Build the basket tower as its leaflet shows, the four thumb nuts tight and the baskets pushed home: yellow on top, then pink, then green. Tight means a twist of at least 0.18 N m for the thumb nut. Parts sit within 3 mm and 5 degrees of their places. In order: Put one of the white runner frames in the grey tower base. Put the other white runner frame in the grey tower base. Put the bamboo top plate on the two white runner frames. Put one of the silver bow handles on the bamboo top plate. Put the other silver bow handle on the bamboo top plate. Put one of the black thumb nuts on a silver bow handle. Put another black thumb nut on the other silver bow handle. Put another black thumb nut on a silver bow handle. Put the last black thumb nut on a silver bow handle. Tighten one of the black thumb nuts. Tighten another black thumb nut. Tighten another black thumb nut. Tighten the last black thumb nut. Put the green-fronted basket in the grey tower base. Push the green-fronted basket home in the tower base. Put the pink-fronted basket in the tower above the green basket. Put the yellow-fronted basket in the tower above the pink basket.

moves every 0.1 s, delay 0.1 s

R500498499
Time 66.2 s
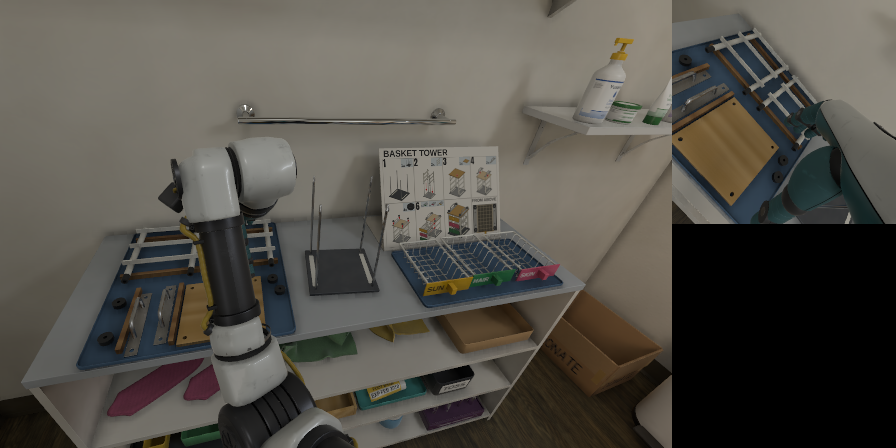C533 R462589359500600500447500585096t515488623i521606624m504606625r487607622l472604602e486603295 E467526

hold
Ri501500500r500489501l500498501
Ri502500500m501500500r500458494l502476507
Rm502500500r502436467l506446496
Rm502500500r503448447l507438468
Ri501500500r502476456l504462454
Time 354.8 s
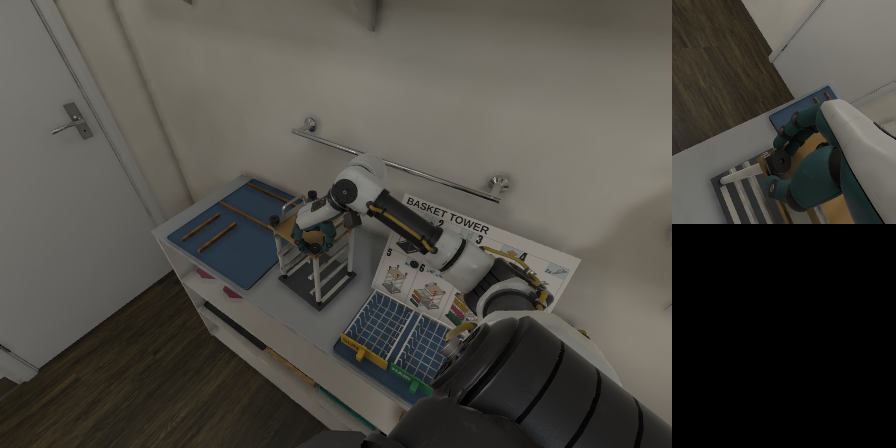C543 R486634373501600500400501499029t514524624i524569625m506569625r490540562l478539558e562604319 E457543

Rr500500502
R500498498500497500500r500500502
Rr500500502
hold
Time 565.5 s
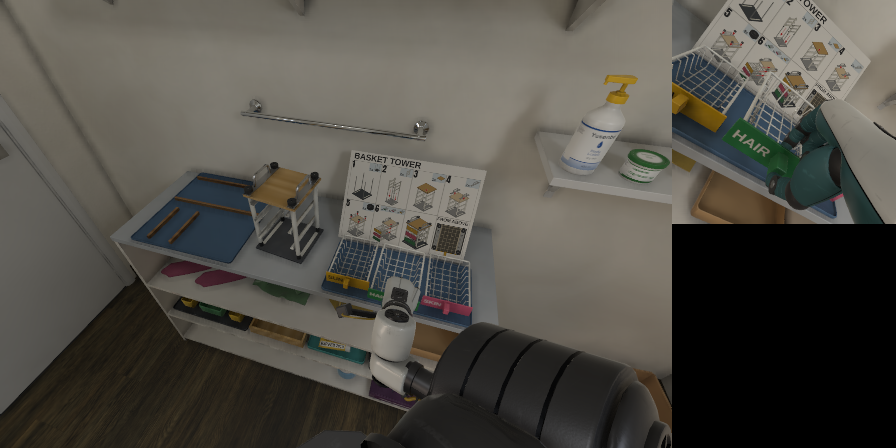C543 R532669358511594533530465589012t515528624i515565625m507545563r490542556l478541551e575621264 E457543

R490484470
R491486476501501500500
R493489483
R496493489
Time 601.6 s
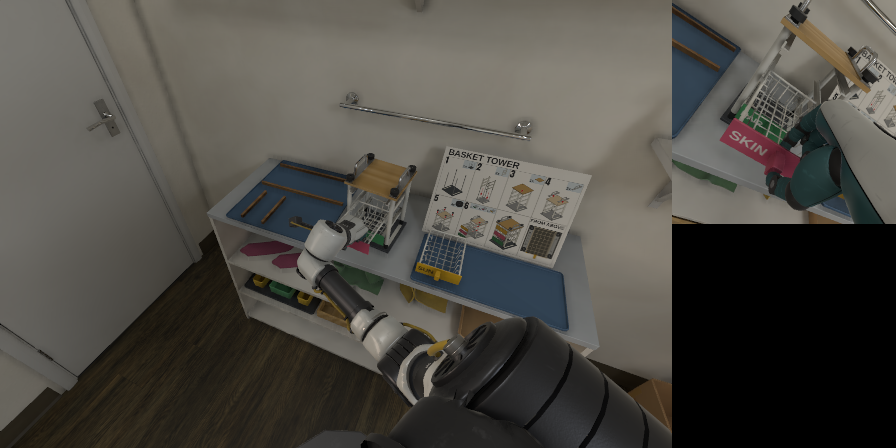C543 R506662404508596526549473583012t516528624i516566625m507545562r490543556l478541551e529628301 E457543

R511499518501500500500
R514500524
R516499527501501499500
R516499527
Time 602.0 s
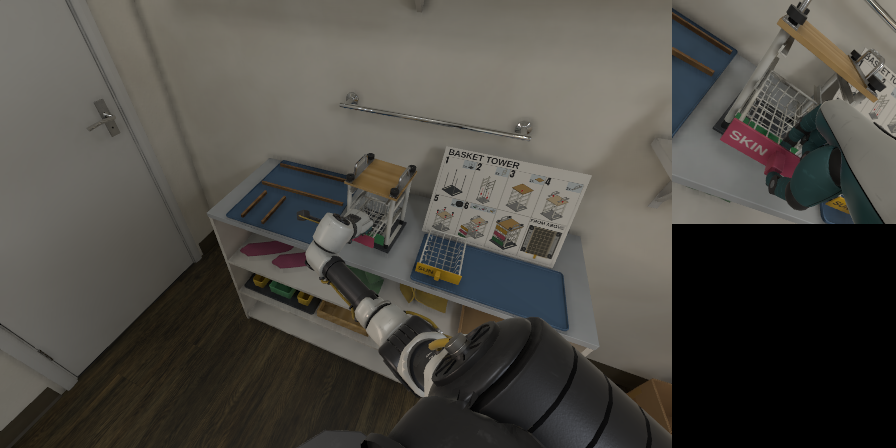C543 R511663413509596526549473583012t516528624i516566625m507545562r490543556l478541551e530626305 E457543

R516499525
R514499522501500500500t500514496i501485495
R512498519
R510498515
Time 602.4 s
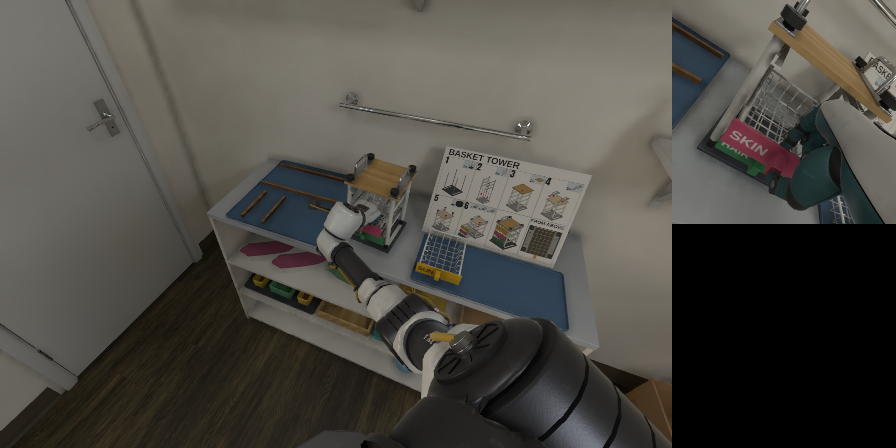C543 R517664423509596527550472582012t515528624i515565625m507545562r490543556l478541551e529621313 E457543

R508497511
R505497507t501511497i502489497
Rt501504499i501496499
Rt500499500i500501500
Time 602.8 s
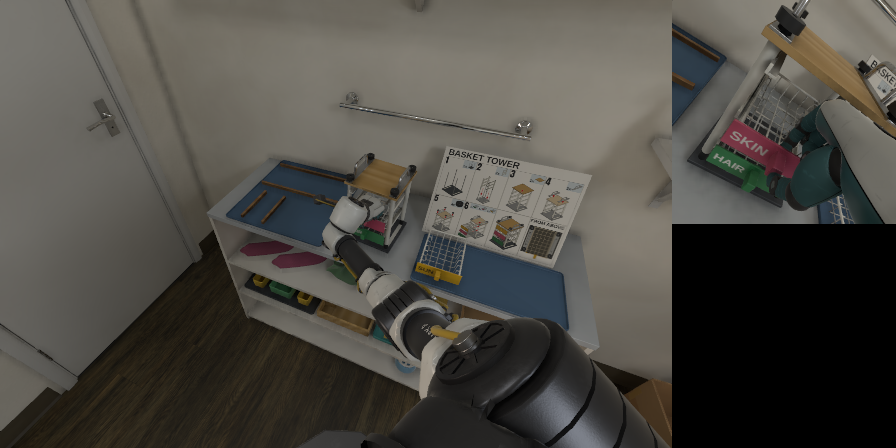C543 R520663428509596527550472582012t515528624i515565624m507545562r490543556l478541551e527617317 E457543

Rt500498500i500503500
hold
Rt500499500i500501500
hold
Ri500499500
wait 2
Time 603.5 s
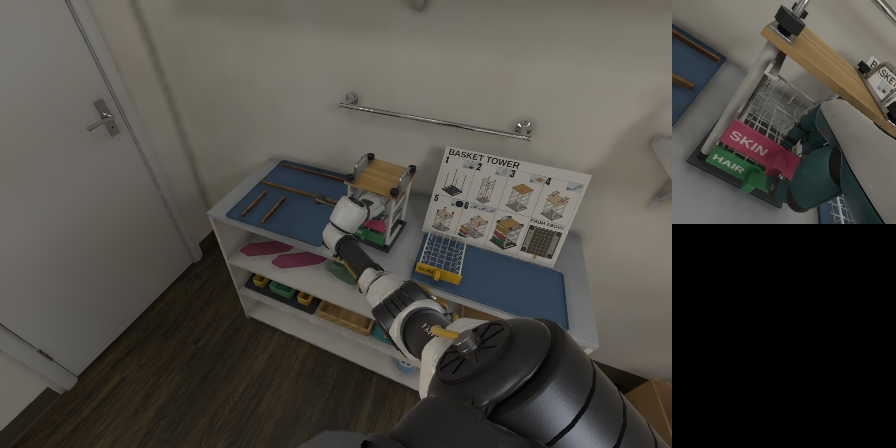C543 R520663428509596527550472582016t515525624i515568625m507545562r490543556l478541551e527617317 E457543

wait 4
R500497500501500499500
R500497502501500498500
R501497503501500497500
R501498503501501496500
R501498503501501496500
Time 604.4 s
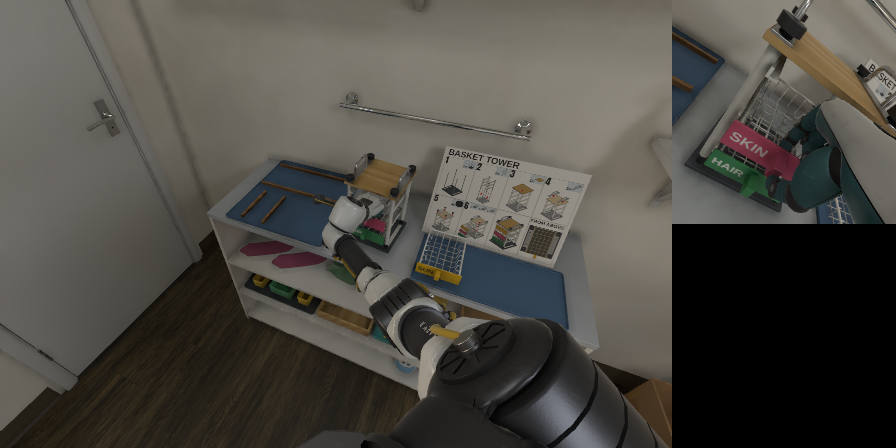C543 R520663429512595528549470582016t514525624i515567625m507545562r490543556l478541551e526616318 E457543

R501497504501501496500
R502497503501501497500
hold
hold
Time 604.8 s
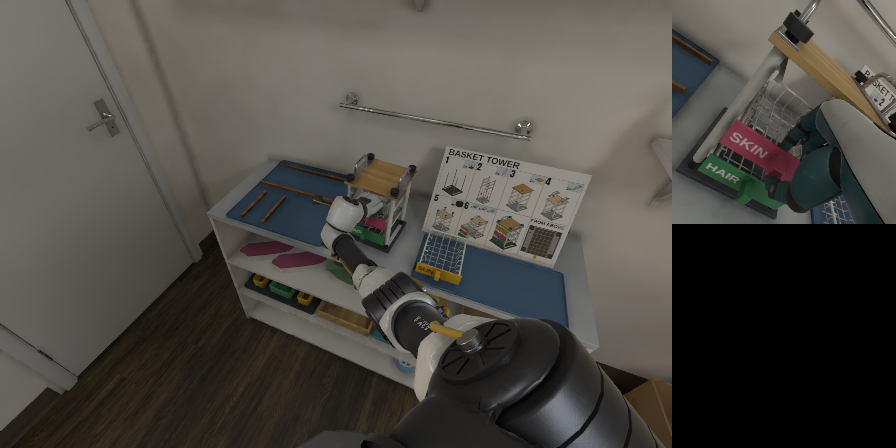C543 R521663431517594529548467581018t514524624i515567625m507545562r490543556l478541551e523615320 E457543

Rt501503499
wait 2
R499495497t501504500
R498491496
R496486492t501504500
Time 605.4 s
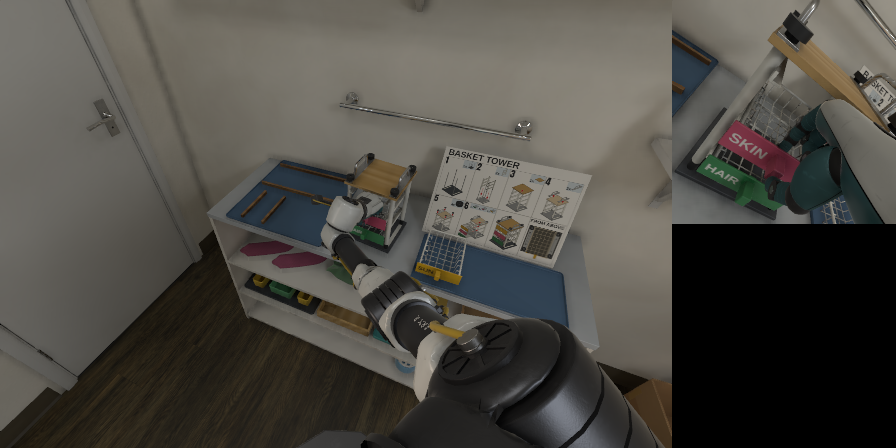C543 R521663431517594529548466581017t515524624i515567625m507545562r490543556l478541551e523615320 E457543

R493482486
R486483474t500499500m500500501r500500501
R480487464t500497500i500502500m500499505r500499502l501498503
R479492463t500496501m500499506r500498506l500498505
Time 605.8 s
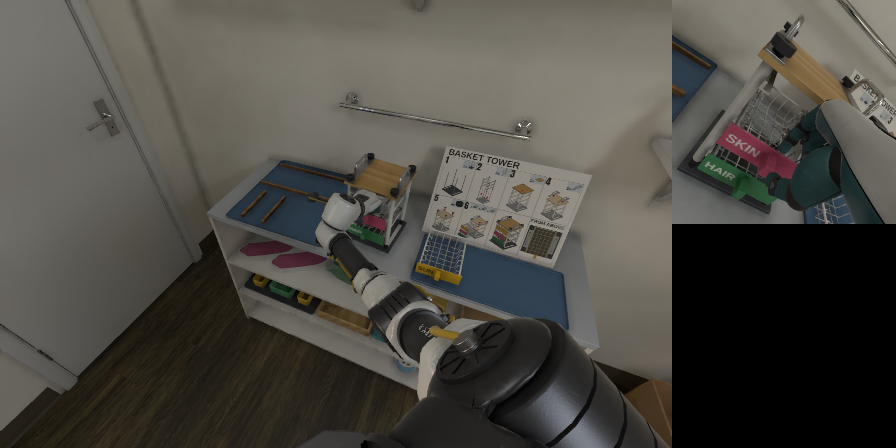C543 R518657425517594529548466581014t515527624i515567625m507545563r490543556l478541551e526618315 E457543

R483494470i500503501m500500506r500499504l500499504
R490496483m499500506l500500502
R496498493m499500505r500498503l501500502
Rm500500502r500498504
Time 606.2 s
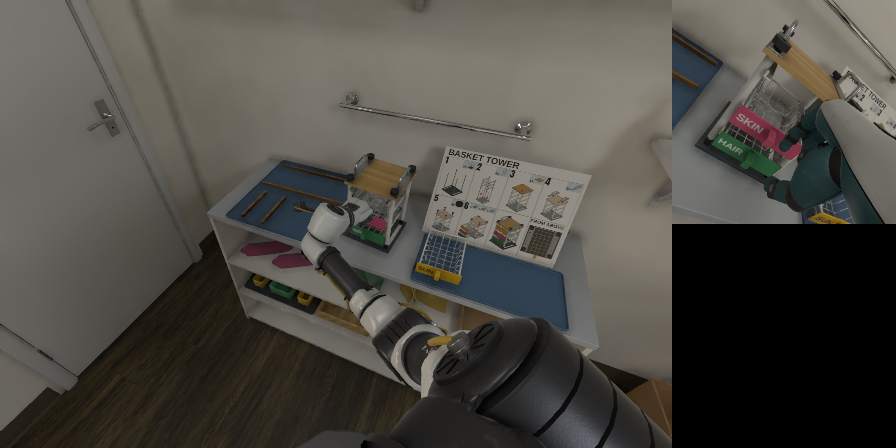C543 R511655414517594529548466581019t515523624i515571625m507544570r490541561l478540555e527624308 E457543

Rm500500502l500500502
Rr500500502l500500502
R501499496t500494500i500505500
R503501491501500499500m500500501r500501501
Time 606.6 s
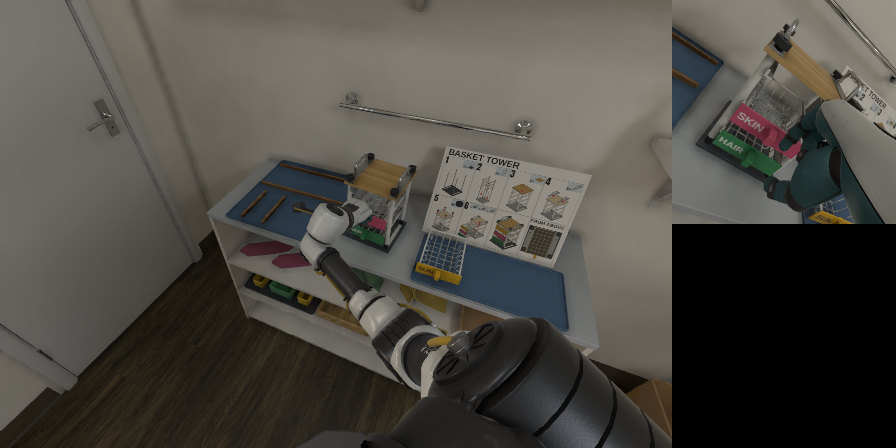C543 R511655414517594529548466581019t515523625i515571626m506544573r490539565l478539558e527624308 E457543

R508505484502499499500l501500501
R514510475502498499500
R522513468503498499500
R529514465503498499500
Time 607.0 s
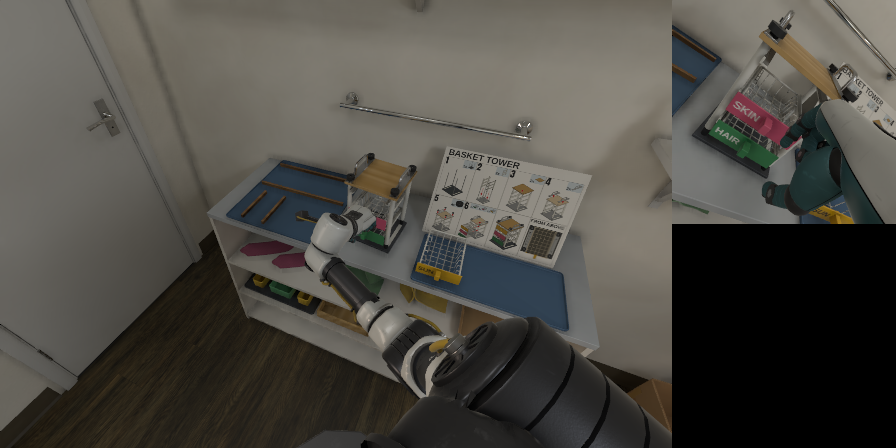C543 R514658408518593531547464581027t515517625i515576626m506544574r490540566l479539559e533627302 E457543

R535515468503497500500
R538514474502497501500
R542513481501497501500
R544512489500497500500
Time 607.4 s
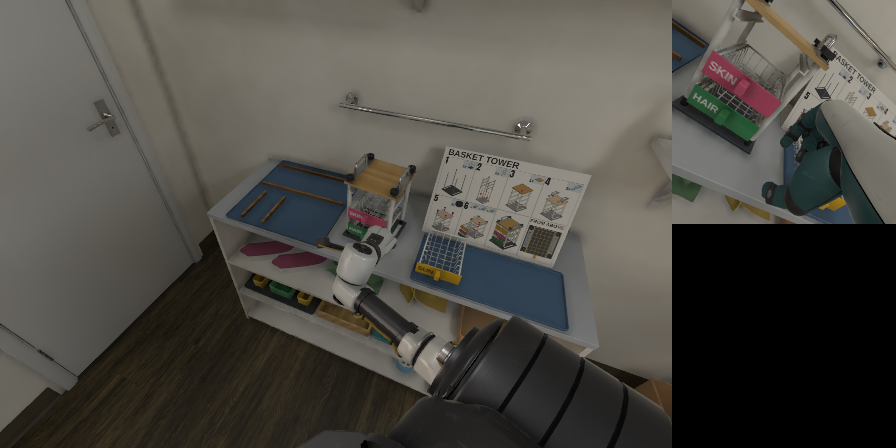C543 R528664396517592535544461581028t515517625i515576626m506544574r490540566l479539559e553628291 E457543

R547511495499497500500
R549511498498498500500
R550510500498498500500
R550508501498499500500
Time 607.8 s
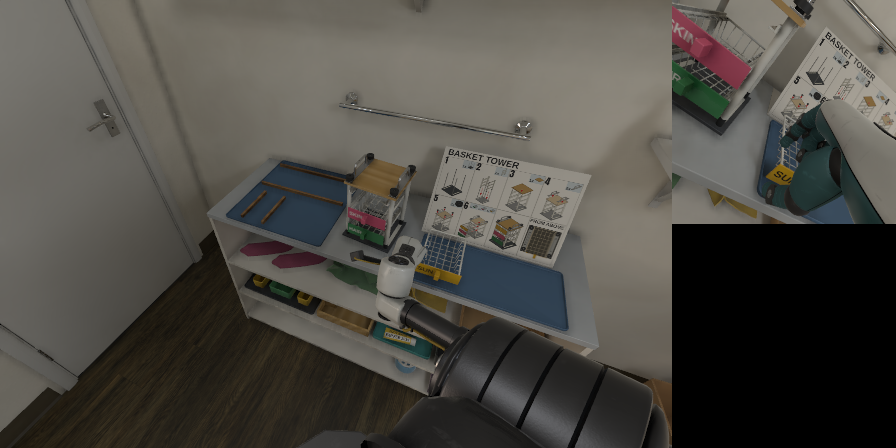C543 R547670393515592535541462583028t515517625i515576626m506544574r490540566l479539559e573618289 E457543

R548506501498499500500
R544505500497499500500
R534504500
R522501500
